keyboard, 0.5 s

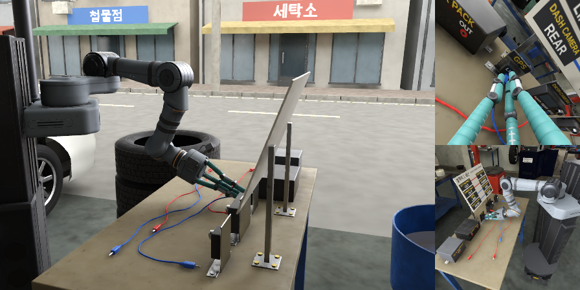R 69 414 1109, 86 41 -29, 39 -91 -13, 14. Base. Camera 461, 0 23 97, 100 -1 0

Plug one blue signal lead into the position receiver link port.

> d7 s2 x14
